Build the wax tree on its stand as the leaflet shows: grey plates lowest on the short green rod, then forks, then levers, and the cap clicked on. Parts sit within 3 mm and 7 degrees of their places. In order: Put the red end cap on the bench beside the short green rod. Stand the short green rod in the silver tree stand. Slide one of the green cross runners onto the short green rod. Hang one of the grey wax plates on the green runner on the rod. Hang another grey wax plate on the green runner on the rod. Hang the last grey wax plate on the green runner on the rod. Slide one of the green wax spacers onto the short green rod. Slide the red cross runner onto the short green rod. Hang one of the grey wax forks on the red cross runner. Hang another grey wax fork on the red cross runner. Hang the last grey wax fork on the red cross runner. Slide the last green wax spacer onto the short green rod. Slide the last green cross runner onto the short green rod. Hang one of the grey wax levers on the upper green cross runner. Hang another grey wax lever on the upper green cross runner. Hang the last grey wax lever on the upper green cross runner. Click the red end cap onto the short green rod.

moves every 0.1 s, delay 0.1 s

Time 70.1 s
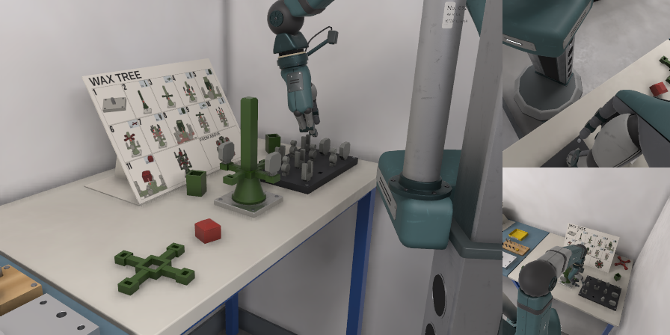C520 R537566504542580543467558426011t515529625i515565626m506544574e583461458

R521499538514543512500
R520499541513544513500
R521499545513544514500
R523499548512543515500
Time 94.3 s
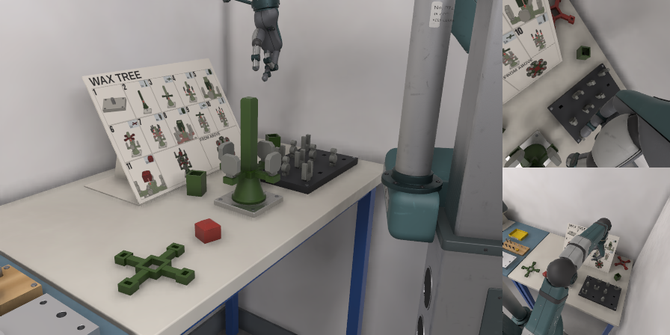C520 R505537522481576438548562561016t515525625i515569625m507544574e570475474

hold
hold
hold
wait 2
B497500498
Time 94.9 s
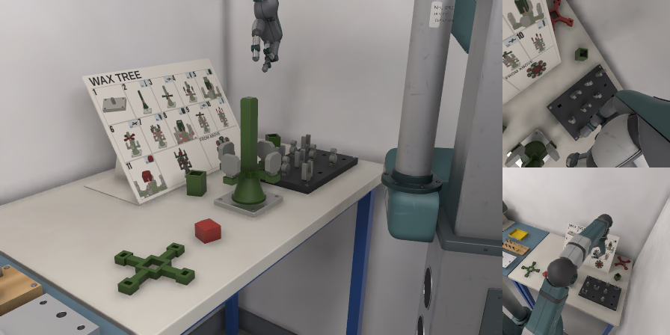C520 R505534522481576437549563561016t515525625i515569625m507544574e570475475

B489500494
B477500488
B465501483
B454501477
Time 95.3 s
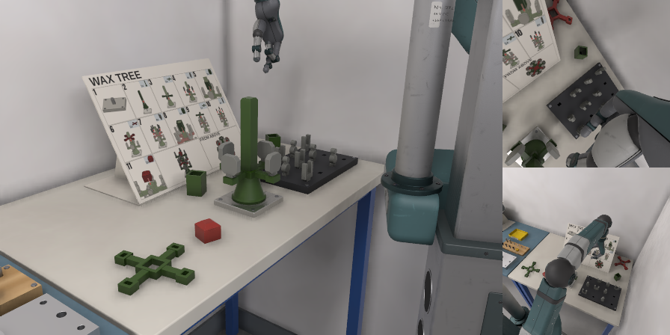C520 R506534520480576438549563560016t515525625i515569625m507544574e570475471

R501499499 B446501474
B439502470
B434502467
B431502467
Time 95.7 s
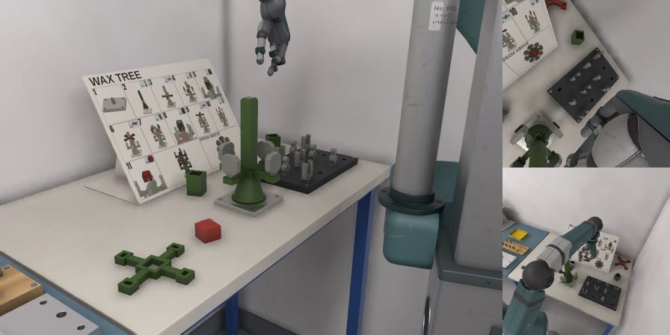C520 R509534504475576440555563556016t515525625i515569625m507544574e567475447

B432502468
B435502467
B439502470
B446501474
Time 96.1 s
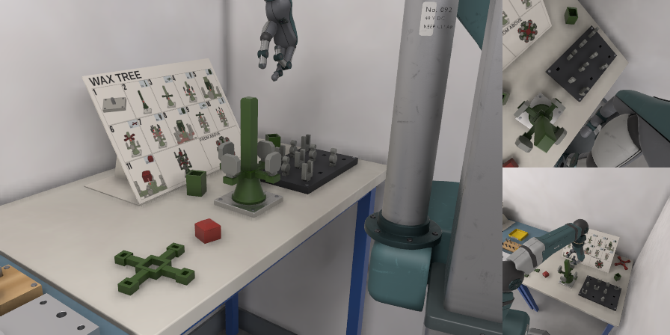C520 R509534486469576442560563550016t515525625i515569625m507544574e563475424

B456501479
B467501484
B479500489
R500500501 B491500496
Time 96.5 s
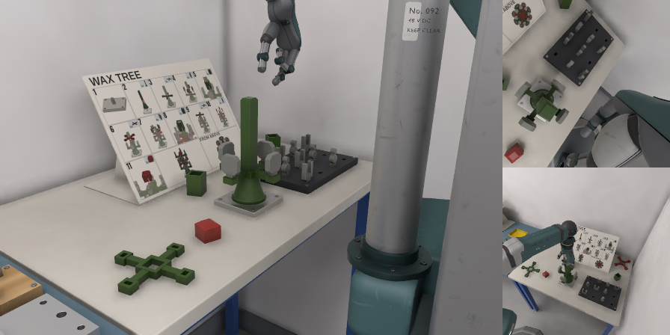C520 R509534476466576444562562547016t515525625i515569625m507544574e559475414

hold
hold
hold
hold
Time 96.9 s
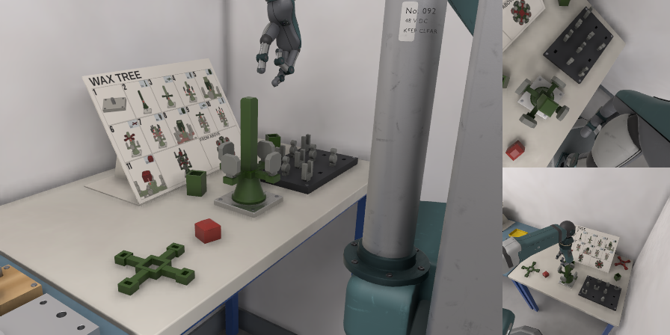C520 R508534475466576444563563547016t515525625i515569625m507544574e559475412

hold
hold
B495500500
B483500500
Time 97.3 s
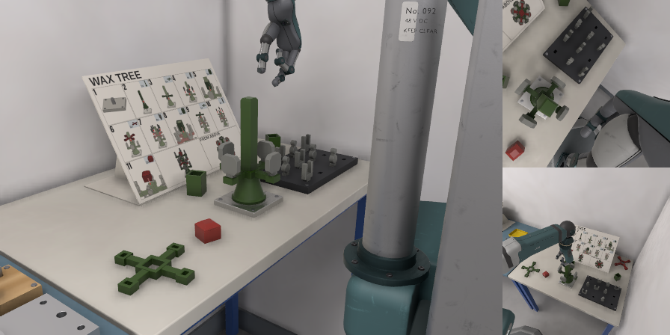C520 R509534475466576444563563546016t515525625i515569625m507544574e558475411

B468500501
B458500501
B459500501
B471500501
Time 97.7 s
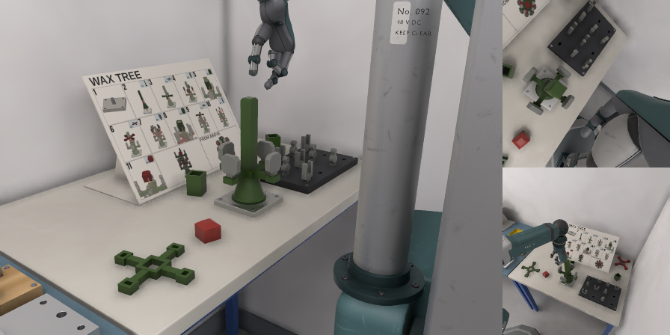C520 R502534462466576445563562547016t515525625i515569625m507544574e551475398

hold
hold
hold
hold
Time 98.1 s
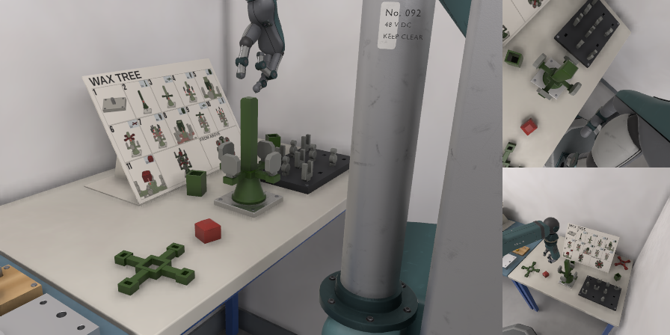C520 R500534458466576444563563547016t515525625i515569625m507544574e550475396

hold
hold
hold
Rt500498500i500503501m499500502
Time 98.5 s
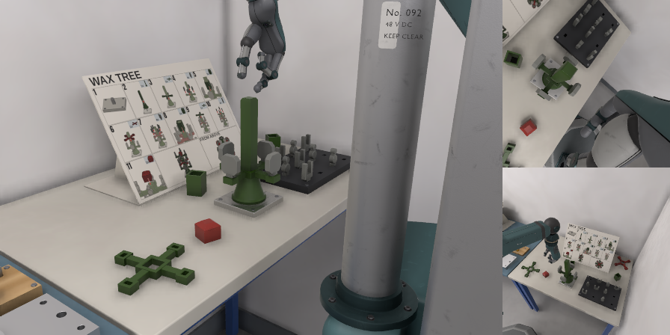C520 R500534458466576444563563547016t515525625i515569625m507544574e550475396

Rt500489501i500513502m499501514
Rt500476501i502523501m498518538
Rt500469499i504529499m498549547
Rt500473497i503524497m498558534
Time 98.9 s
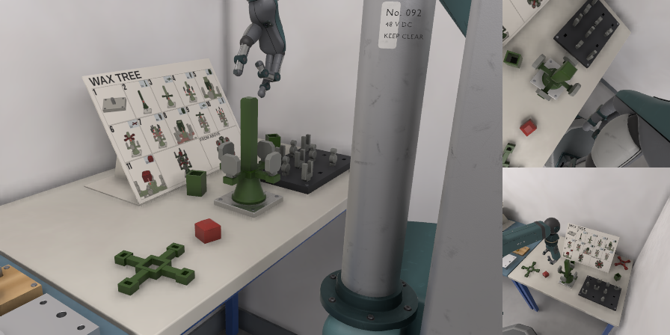C520 R500534458466576444563563547044t515509626i516586627m505550602e550475396

Ri504514497m500540513
Rm500521500
Rm500509499
Rm500506500
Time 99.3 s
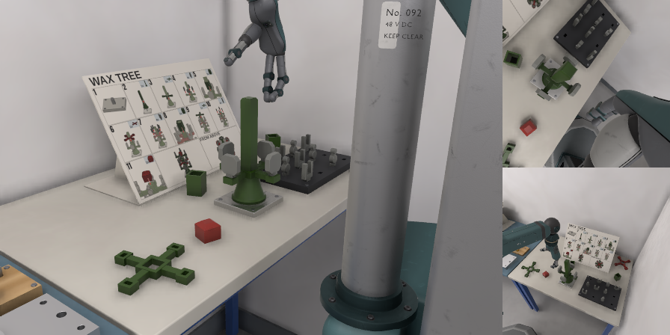C520 R500534458466576444563563547096t515488623i520603625m504604625e550475396

hold
hold
R498500503502495502500t500505501i501499500m500497500
R494500507504489505500t500516501i501489500m500488500
R489499514507478508500m500488500
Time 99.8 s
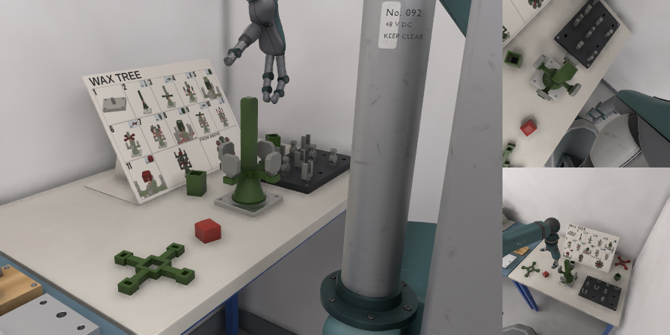C520 R499534459466576444561563549096t515489623i521602625m504606625e550475396

R484499520511469510500t500512500i500492499m500488500
R480499524514462511500t500512500i500491499m500488500
R479501525517458510500t500507500i500488500m500488500
R478507525520456508500t500507500i500494500m500489500
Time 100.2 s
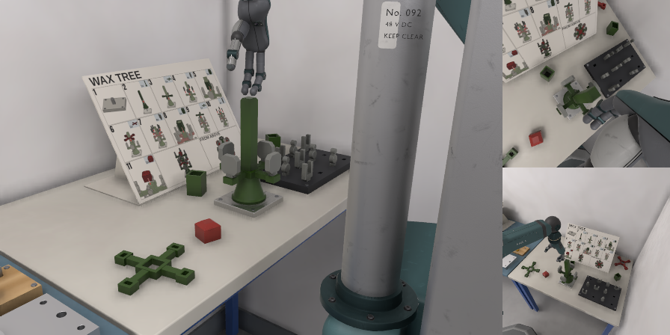C520 R493534467482581445520558579064t515509624i521587625m504588625e548478398

R477516524522456505500t500504500i500495500m500495500
R477531523523456503500t500501500i500499500m500501500
R477544523525457500500t500504500i500495500m500500499
R478553522527458498500t500501500i500499500m500499500
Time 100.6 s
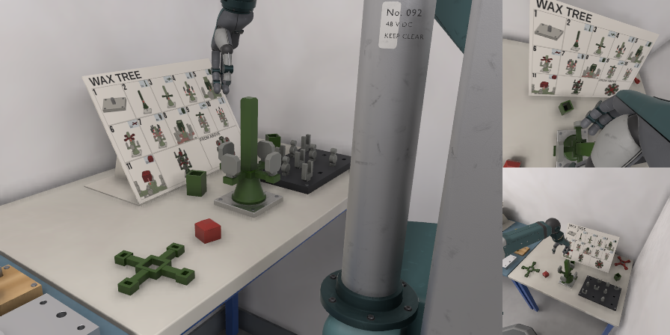C520 R485541477503593464469535588053t515513624i521581625m504581625e546479398

R478557521528459497500t500504500i500497500m500496500
R479559520530461494500t500499500i500501500m500498500
R480559520531463493500t500499500m500499500
R481557519531467492500i500501500
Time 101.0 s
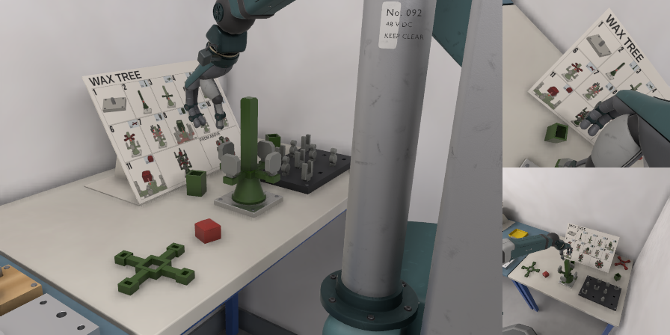C520 R476567489518597515419506559049t515515624i521579625m504579625e541485401

R483552517529471491500
R488539512523479493500
R492525507515487495500
R496512503508494498500
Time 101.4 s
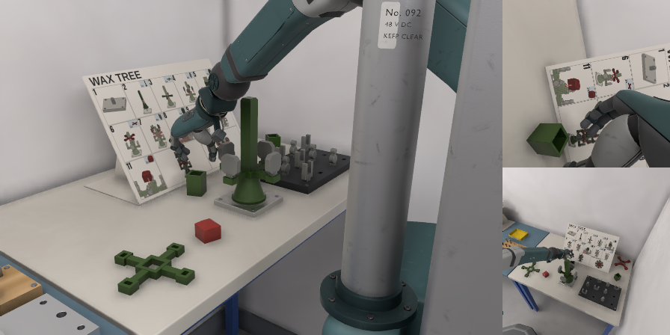C520 R470584497516584551404500529051t515514624i521580625m504579625e537492404

hold
hold
R500499499500500500500
R500500499
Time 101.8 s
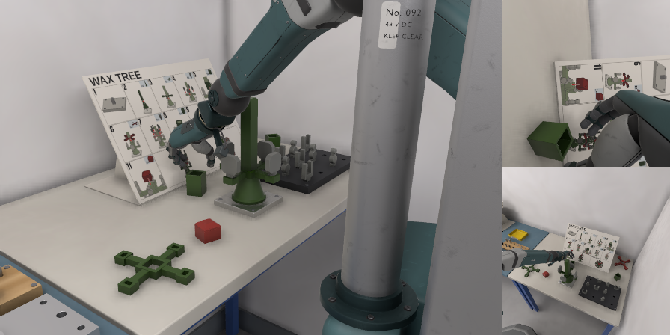C520 R469586498514580558403500524051t515514624i521580625m504579625e536493405

R500502500
R500504500
R500511500
R500517499
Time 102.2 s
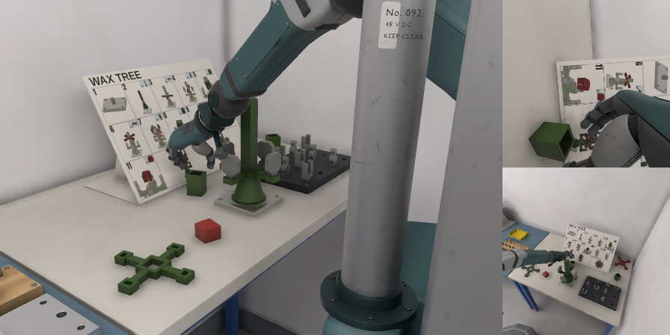C520 R469588498514580558403500524051t515514624i521580625m504579625e535494405

R500518499499500500500
R500513500t500505500i500495500m500495500
R500509500
R500506500t500505500i500495500m500495500
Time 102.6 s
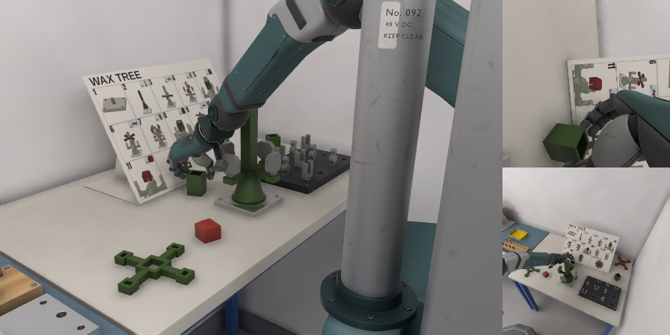C520 R469595497514581557403500524044t515517624i521576625m504576625e534498407

Rt500502500i500499500m500499500
R500500500499501501500t500506499i500496499m500499500
R500499500495504502500t500501500i500499500
R500499501489509503500t500505500i500496500m500498500
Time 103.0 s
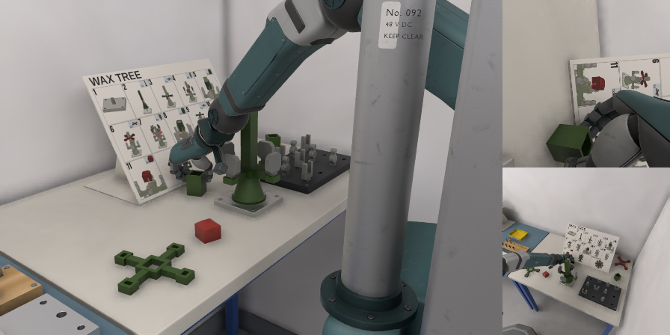C520 R468595497515582555403500526037t515522624i521573625m504574625e534498408

R499498502485513505500t500499500i500501500m500499500
R499498502484515506500t500499500i500501500
R499498501485517507500t500498500
R499498502486517508500
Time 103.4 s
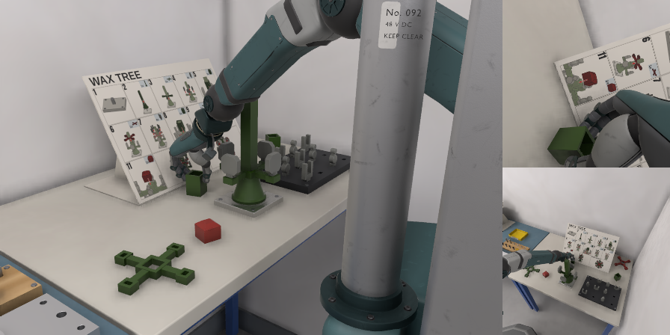C520 R468595497517592535410500543037t515521624i521573625m504573625e534500409

R499498502488517508500
R499499501489516508500
R499499501491514507500
R500499501494511505500
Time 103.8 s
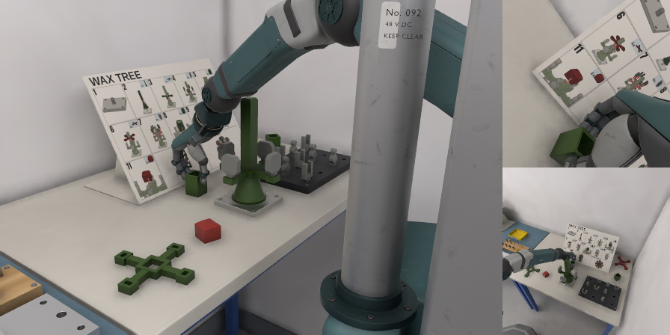C520 R468595497512598515422500563038t515520624i521573625m504573625e533503410

R500500500499502501500
R500500498504494497500
R500500497508487494500
R500500497510485493500
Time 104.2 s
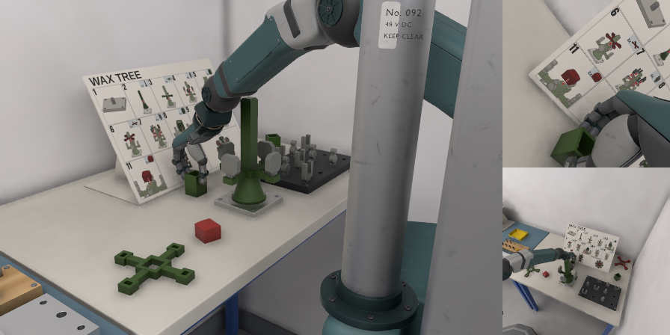C520 R467595497512598515422500563038t515520624i521573625m504573625e533503411

R500501497511484492500
R501501497512484492500
R501501497512485494500
R501501497511488495500t500505500i500496500m500496500
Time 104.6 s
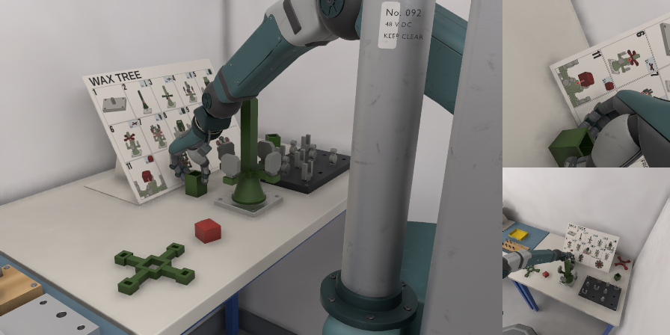C520 R468595496517593534410500543038t515520624i521573625m504573625e533501409

R501500498506493497500
Ri500496500m500496500
R500500500500500500500t500499500i500501500m500495500
Rt500504499i500498500m500499500
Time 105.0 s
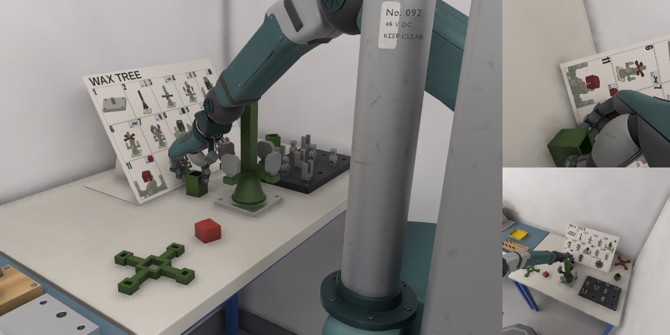C520 R468595496516589543407500536034t515522625i521572625m504570625e534499408

Rt501509498i500495499
Rt501510498m500500499
Rm500498499
Ri499495499m500497499
hold
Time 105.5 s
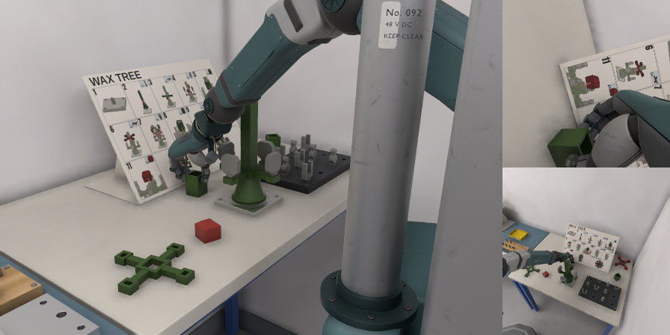C520 R468595496516589543407500536032t515523624i522571625m504570625e533499408

hold
R500497500
R500493500
R500486500
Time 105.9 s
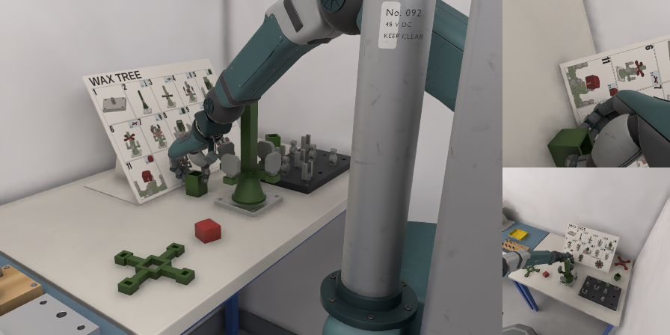C520 R468594496516589542407500536032t515523624i521571625m504570625e534499408

R501478500
R501466501
R501456503
R502445509500501500500
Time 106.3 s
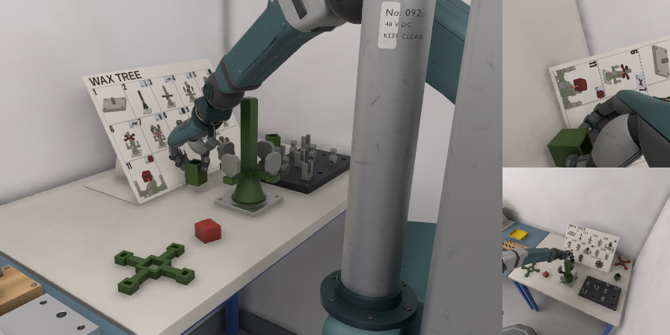C520 R468584497516589543407500536032t515523624i521571625m504569625e536493405

R504439515500502500500
R512437516500503501500
R521437512500504501500
R535436496500505501500
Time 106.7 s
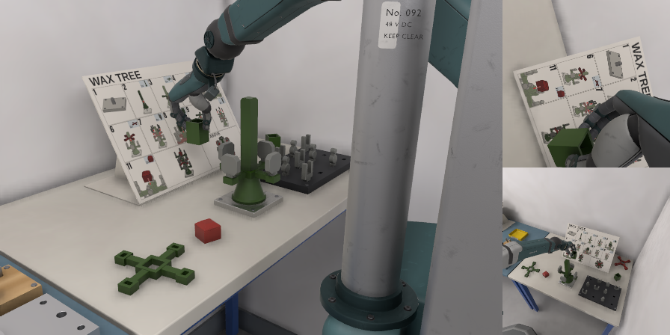C520 R470562501517589542408500538032t515523624i521571625m504569625e539488403

R546439478500505500500
R552446462500504500500
R551458456499503500500
R538476465499502500500t499508499
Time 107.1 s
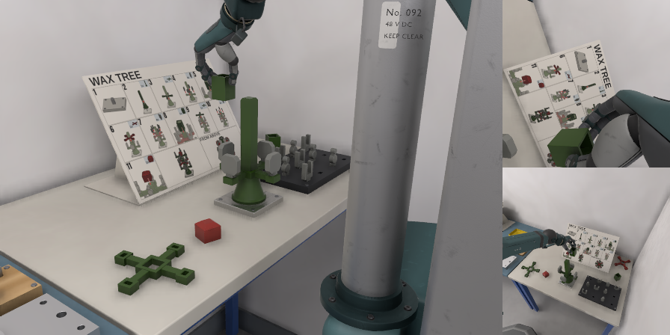C520 R487537494519589542410498544032t515523624i521571625m504569625e552471390

R523492478
R510503492499501499500
R504508498
R501507500
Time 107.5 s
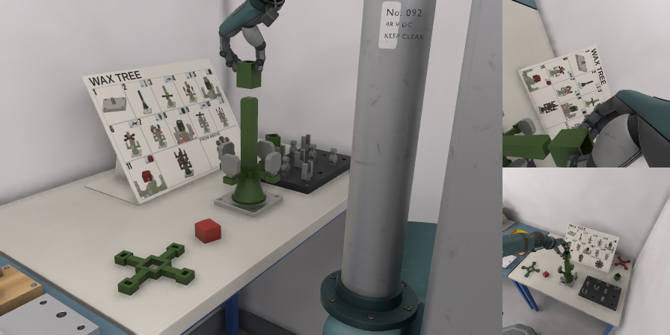C520 R498531484520589541411498546032t514523624i521571625m504570625e560463379

R500505500
R500503500
hold
hold
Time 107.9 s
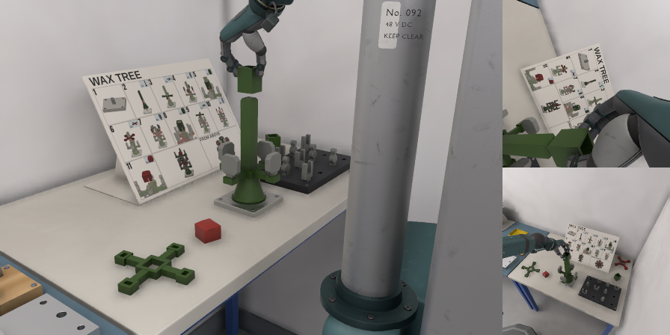C520 R498534484520589540411499546032t514523624i521571625m504570625e560463380

hold
R500503499500501501500t502508498i500495499
R500506499
R500507500499501501500
R500506500
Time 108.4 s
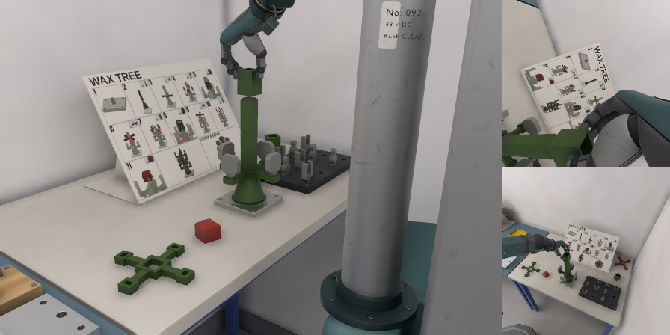C520 R498535484519589540412498547032t515523624i521571625m504570625e560463380

R500506500
R500507500
R500510500
R500513500500501501500
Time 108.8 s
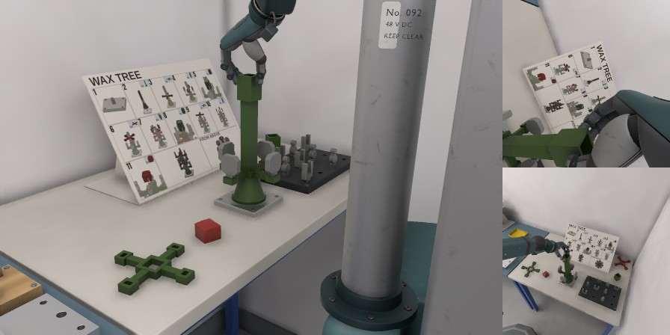C520 R498538484519590539412498547032t515523624i521571625m504570625e560464381

R500519499
R500524500499502502500
R500529500
R500529500
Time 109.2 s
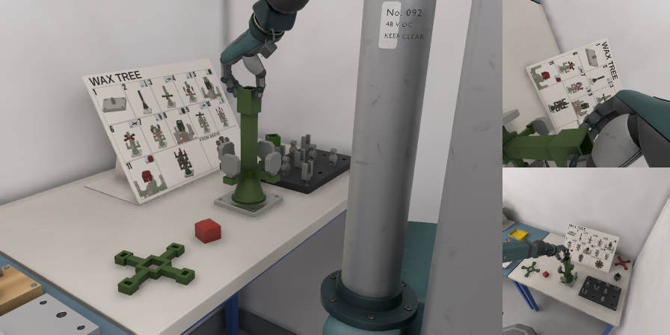C520 R498546484519590539413497549032t515523624i521571625m504570625e558465383

R501529499
R501529499
R500529500
R500529500
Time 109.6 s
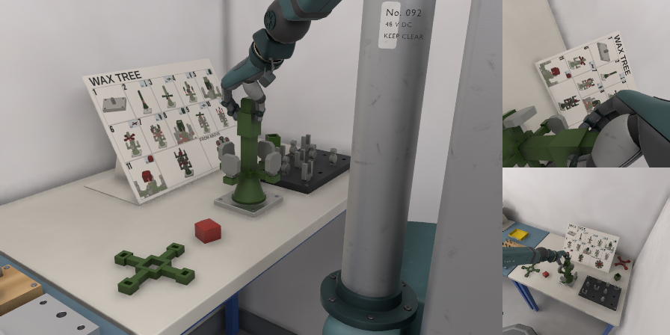C520 R498559484519591538413497549032t515523624i521571625m504570625e555468388

R500528499
R500527499
R500522500
R500516500
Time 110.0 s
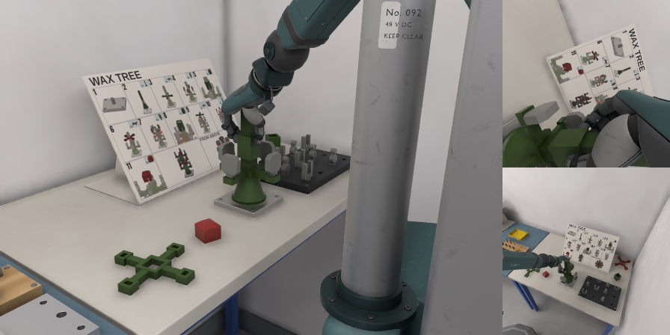C520 R498570484519591538413497549032t515523624i521571625m504570625e553471391

R501510499
R500506499
hold
hold
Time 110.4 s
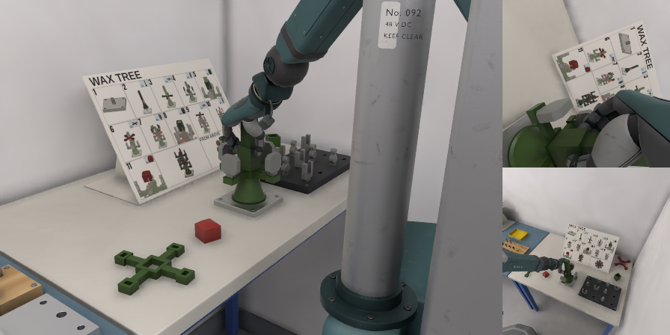C520 R498575484519591538413497549032t515523624i521571625m504570625e552473393

hold
Rt501504500i500497500m500498500
Rt501500500i500499500m500499500
Rt500498500i500502500m500502500
Rt500496500i500504500m500504500
Rt500496500i500505500m500505500
Ri500503500m500505500
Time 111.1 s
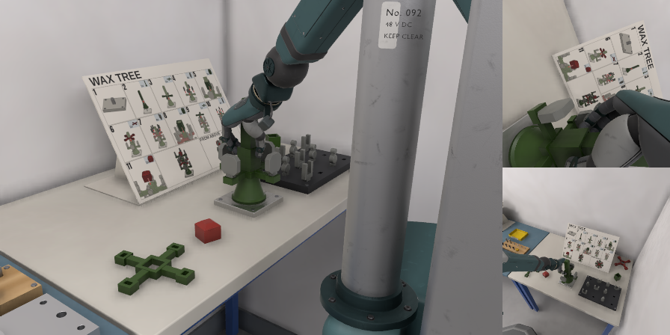C520 R498575483519591538413497549040t514520624i521575626m504574625e552473393

hold
Rt501499500
Rt501499500
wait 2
R501497500
R501492500
